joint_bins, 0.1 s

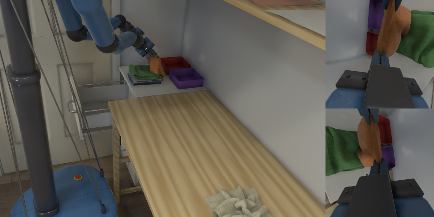R joints -49 30 54 -33 -39 -28, 587 243 974, 72 30 -62, 67 -8 74, 8. L joints 29 9 86 37 -63 -136, 600 363 975, 71 -22 -66, -67 7 -74, 7. Torso joints 821. Base. Camera -160 -1301 1665, 41 75 -52, 90 -44 7

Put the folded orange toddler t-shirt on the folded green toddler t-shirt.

126 123 131 128 130 129 16 130 124 130 127 127 125 16 128 128 128 128
